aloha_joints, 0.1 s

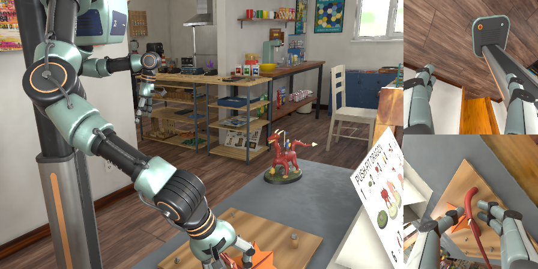R joints -6 41 58 78 -43 129, 413 -533 852, 45 17 -87, -88 -9 -47, 23, tips 0 -20 146, 12 20 147, -12 19 147. L joints -44 9 141 9 -110 89, 134 248 1007, -23 -1 -97, -15 -99 5, 126, tips 0 75 145, 12 -74 147, -12 -74 147. Torso joints 928. Base. Camera 327 -1090 1323, 4 96 -29, 100 -5 -3
[-0.763, 0.153, 2.456, 0.154, -1.917, 1.547, 1.00, 0.000, 0.075, 0.145, 0.012, -0.074, 0.147, -0.012, -0.074, 0.147, -0.109, 0.708, 1.004, 1.369, -0.744, 2.254, 0.18, 0.000, -0.020, 0.146, 0.012, 0.020, 0.147, -0.012, 0.019, 0.147, 0.928, 0.000, 0.000, 0.000]

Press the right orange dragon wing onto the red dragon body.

[-0.763, 0.153, 2.456, 0.153, -1.917, 1.547, 1.00, 0.000, 0.075, 0.145, 0.012, -0.074, 0.147, -0.012, -0.074, 0.147, -0.107, 0.709, 0.997, 1.375, -0.745, 2.246, 0.18, 0.000, -0.021, 0.146, 0.012, 0.020, 0.146, -0.012, 0.019, 0.147, 0.928, 0.000, 0.000, 0.000]
